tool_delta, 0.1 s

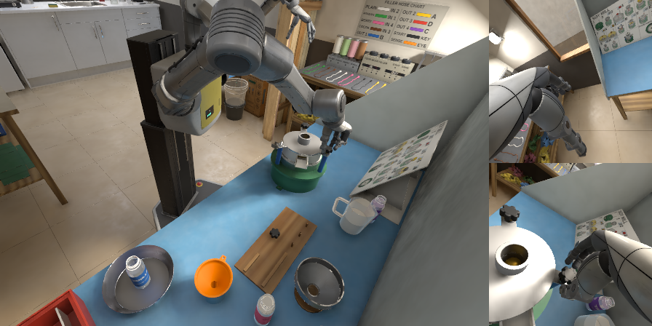R 340 478 673, 1 100 -1, 83 0 56, 41, tips 14 22 134, 26 79 135, 7 79 135, -11 43 71. L 309 268 1361, 0 100 0, -95 0 30, 104, tips 9 10 133, 25 -112 135, 7 -113 135, -11 -113 131. Base. Camera 1464, 4 65 76, 100 -7 0

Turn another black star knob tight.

R499498501500500477501t500500500r500500499 L502499499500500500500 B500500500
